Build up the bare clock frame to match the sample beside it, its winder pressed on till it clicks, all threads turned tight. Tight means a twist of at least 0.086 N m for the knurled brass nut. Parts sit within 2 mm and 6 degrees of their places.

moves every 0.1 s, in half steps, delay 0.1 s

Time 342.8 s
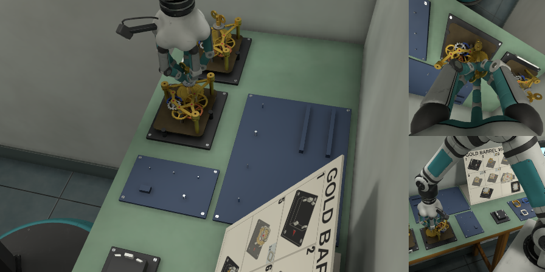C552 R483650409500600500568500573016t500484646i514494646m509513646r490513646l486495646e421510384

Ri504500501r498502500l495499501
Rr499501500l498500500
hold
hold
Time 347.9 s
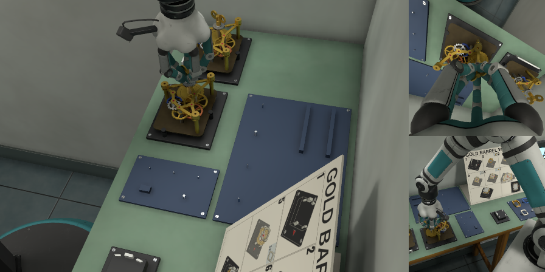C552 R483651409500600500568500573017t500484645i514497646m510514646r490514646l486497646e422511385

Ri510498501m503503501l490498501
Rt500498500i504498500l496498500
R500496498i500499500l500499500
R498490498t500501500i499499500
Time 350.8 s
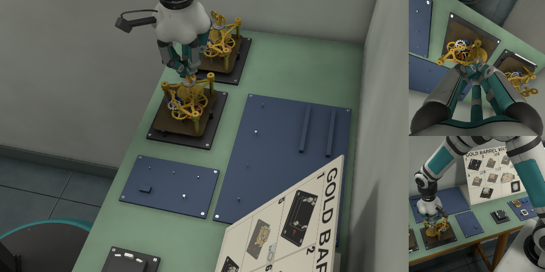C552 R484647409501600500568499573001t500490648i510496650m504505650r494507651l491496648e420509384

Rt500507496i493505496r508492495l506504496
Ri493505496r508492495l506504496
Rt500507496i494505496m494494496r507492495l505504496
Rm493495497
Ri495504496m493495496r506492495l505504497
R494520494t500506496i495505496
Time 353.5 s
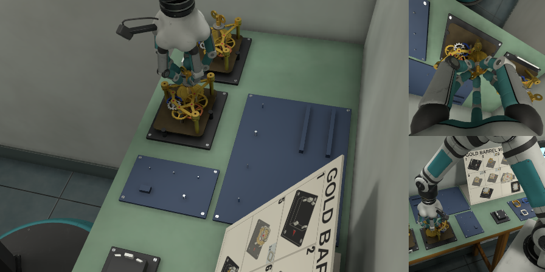C552 R483650409500600500568500573025t500480646i520494646m512516646r488516646l480494647e422510385

Rt500504500i495501500m497497500r503497500l505501500
Rt500504500i495501500m497496500r503496500l505501500
Rt500504500i495501500m497496500r503496500l505502500
Rt500504500m500499500r503496500
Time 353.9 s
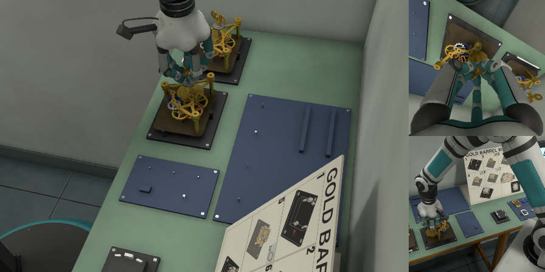C552 R483650409500600500568500573015t500485646i514495647m509513647r491513647l486495647e422510385

R498500496t500501498i496501497m497497497r502497497l504501497
R498500496t500504497i492503494m494492494r506492494l509503494
Rt500508494i487505490m490486490r509487490l514505490
Rt500505497i491503494m492490493r507490493l509503494
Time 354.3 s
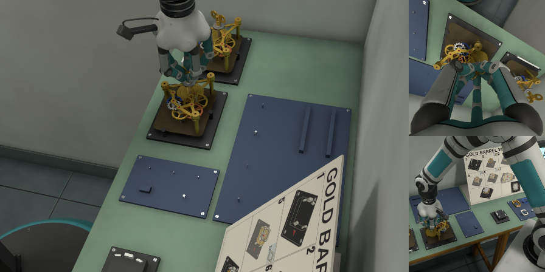C552 R483651409500600500568500573010t500489644i510496644m509511646r492511646l491497644e422510385

Rt500498501i500501500m498497498r501498498l500501500
hold
Rl500501500
Ri500501500
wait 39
R498496496
R498494496
R498494498
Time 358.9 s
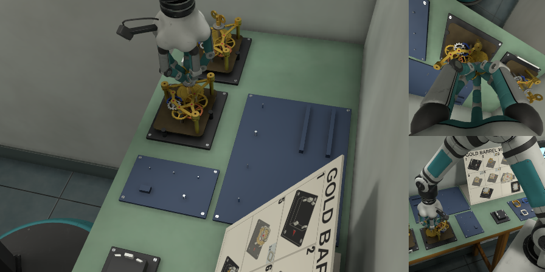C552 R483651409500600500568500573014t500487645i511496645m509512646r491513646l489496645e422510384

hold
Rm497496498
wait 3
R498498496
R498502496l501501499
Rt500498500i501500499m499498498r501498499l499500499
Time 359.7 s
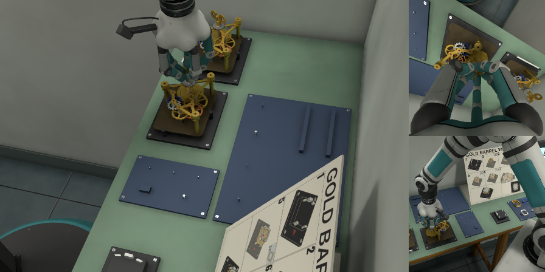C552 R483650409500600500568500573013t500487645i511496645m509512647r491512646l489496645e422510384

Rt500495501i505499501m501502499r498502500l495499501
Rt500493502i508498502m503504500r497504501l492498502
Rr497504501l492498502
Rm502503501
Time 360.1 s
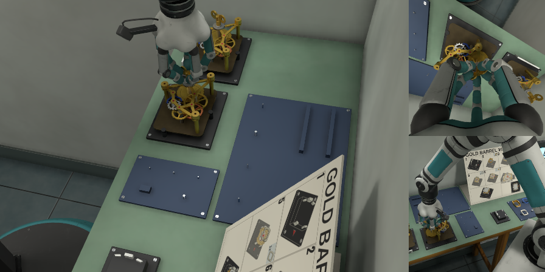C552 R483651409500600500568500573023t500480647i518494646m511515646r489516646l483494646e422510384

Rt500499500l498499500
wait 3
Rt500499500i502499500m501501500r499501500l499500500
R498494498l498500500
R498488498t500495500i505498500m503504500r497504500l495499500
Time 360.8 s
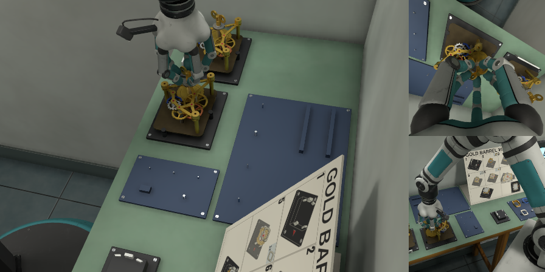C552 R483650409500600500568500573027t500479647i520493647m513517647r488517647l480494646e422510384

R498480498t500499500i501500500m501501500r499501500l498499500
R496470496t500496500i504499500m502503500r498503500l496498500
R492460493t500499500i502500500m501501500r499501500l499499500
R483452485t500495500i505498500m503504500r497504500l496499500
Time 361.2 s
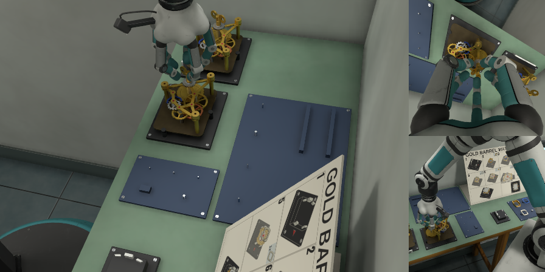C552 R483644409500600500568500573034t500475647i524492647m515520647r486520647l476492646e418507383

R474448476t500499500i501499500m501501500r499501500l499500500
R464446471t500496500i504499500m502503500r497503500l496499500
R458446467t500499500i501500500m501501500r499501500l498499500
R458450467t500495500i504499500m503504500r497504500l495498500
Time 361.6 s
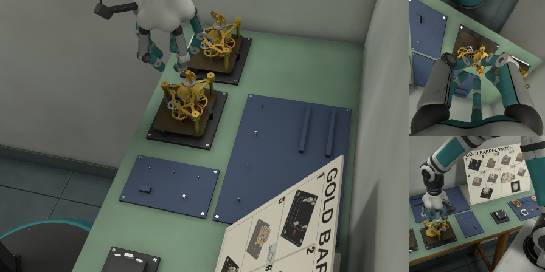C552 R475633403500600500568500573041t500472647i527491647m517523647r483523647l473491646e406500377

R462454469t500499500i501499500m501501500r499501500l499500500
R472464476t500496500i504498500m502504500r498504500l496499500
R481476483t500494500i506498500m504505500r496505500l494498500
R491490491t500491500i509497500m506508500r494508500l491497500
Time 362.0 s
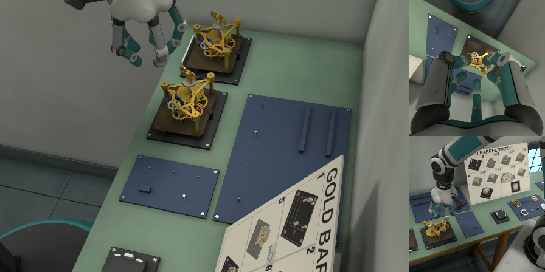C552 R469625398500600500568500573050t500467647i531490647m519526647r481526647l469490646e397496373

Rt500489500i511497500m507509500r493509500l489497500
Rt500489500i511497500m507509500r493509500l489496500
Rt500492500i509497500m505507500r495507500l491497500
R498498498l495498500
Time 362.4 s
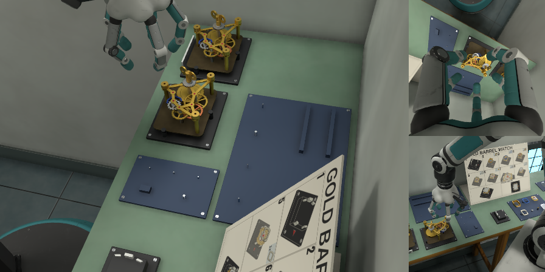C552 R469625398500600500568500573075t500454647i543486647m527537647r473537647l457486646e396495373

hold
hold
hold
hold
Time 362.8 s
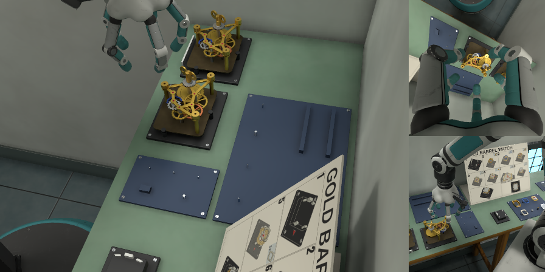C552 R469625398500600500568500573079t500452647i546485647m528538647r472538647l455485646e396495373

hold
hold
hold
hold
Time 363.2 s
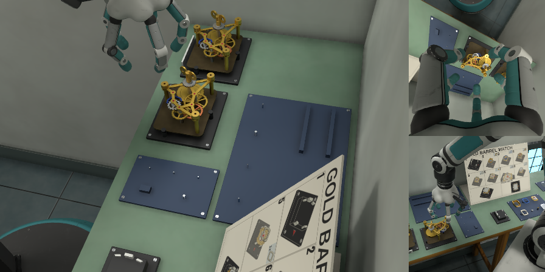C552 R469625398500600500568500573079t500452647i546485647m528538647r472538647l455485646e396495373

done
